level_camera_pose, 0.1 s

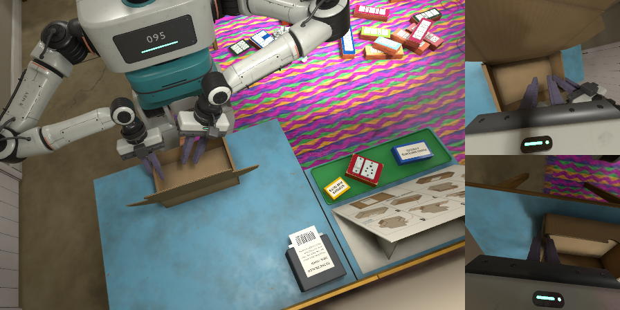R -322 884 376, 13 93 -36, 95 -1 31, 8. L -196 778 382, -42 87 -27, -85 -48 -22, 24. Base. Camera 917, -8 89 45, 100 9 0
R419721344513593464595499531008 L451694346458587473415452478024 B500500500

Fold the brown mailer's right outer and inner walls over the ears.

R419721344515593466595496531006 L436695338449582473420443481024
